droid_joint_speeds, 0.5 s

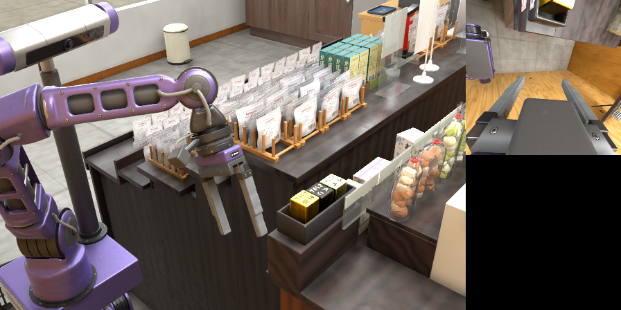R joints -131 -25 -78 93 -48 80 -38, 471 162 186, 43 -7 -90, 90 5 43, 80. Torso joints 108. Camera 933 -285 712, -62 59 -51, 71 70 -5

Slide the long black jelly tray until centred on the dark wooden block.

[0.10, -0.01, 0.09, 0.01, 0.01, 0.02, -0.02, 0.00, 0.000]
